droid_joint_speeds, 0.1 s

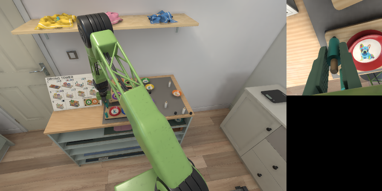R joints -11 55 105 0 20 26, 840 154 74, 0 0 -100, -25 -97 0, 19. Torso joints 816. Base. Camera 16 162 921, 66 -28 -69, -39 -92 0

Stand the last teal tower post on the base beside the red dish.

[0.00, 0.08, -0.02, 0.00, -0.05, 0.00, 0.91, 0.000, 0.000, 0.000, 0.00]
